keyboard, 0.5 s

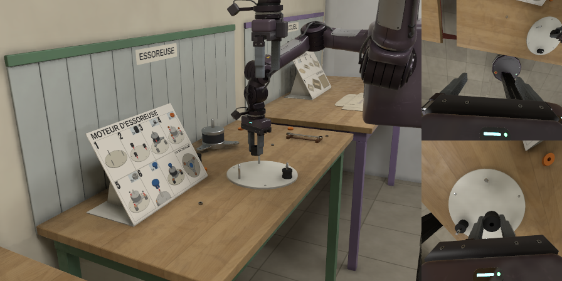R 146 522 1497, 0 100 0, -60 0 80, 34. L 136 167 1084, 0 100 0, 43 0 90, 110. Base. Camera 619, -1 31 95, 100 3 0

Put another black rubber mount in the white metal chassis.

R> a56 r8 s51 x4 L> s1
